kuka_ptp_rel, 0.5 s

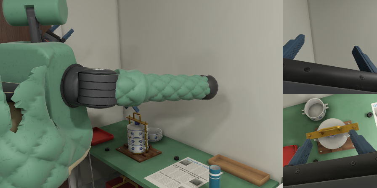R joints 80 30 -92 122 -135 103 112, 688 -21 281, 54 -22 -81, -39 -92 0, 86. L joints 25 29 16 134 57 -31 156, 655 376 732, 71 -36 60, -20 -93 -32, 110. Torso joints 836. Camera -752 -838 819, 85 45 -27, 45 -89 -3

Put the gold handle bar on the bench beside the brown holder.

R: PTP_REL {A1 -1.97, A2 0.53, A3 -1.40, A4 -3.05, A5 -2.78, A6 -2.95, A7 -1.22}
